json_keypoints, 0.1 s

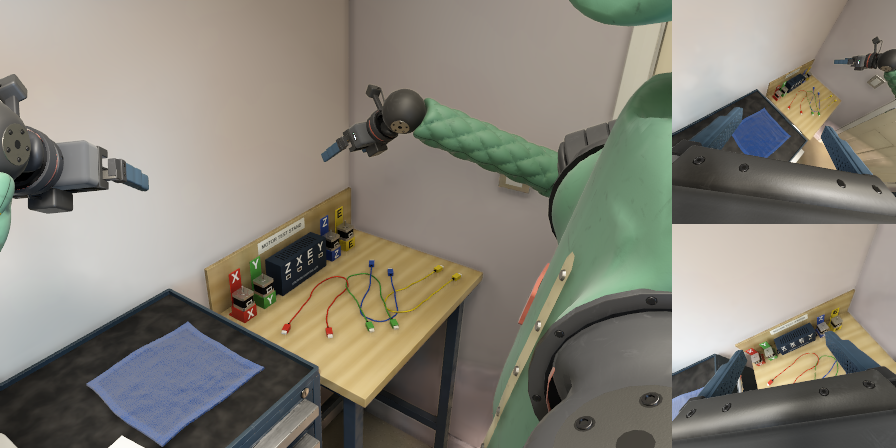R 595 -673 449, 72 -34 -61, -47 -88 -6, 110. L 697 -35 609, 23 -79 -56, -93 -35 11, 110. Base. Camera 174 443 887, 33 -82 -47, -93 -37 -1
{"right": {"points": [509.1, -632.2, 521.9, 625.5, -615.2, 452.8, 564.8, -729.9, 444.6]}, "left": {"points": [669.6, 60.6, 676.6, 636.6, -57.0, 615.7, 757.7, -12.0, 601.9]}, "base": [0.0, 0.0, 0.000]}

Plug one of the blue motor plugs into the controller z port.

{"right": {"points": [509.1, -631.8, 487.2, 620.8, -611.8, 411.4, 561.7, -727.4, 405.2]}, "left": {"points": [669.4, 60.5, 676.3, 636.4, -57.2, 615.6, 757.6, -12.2, 601.7]}}
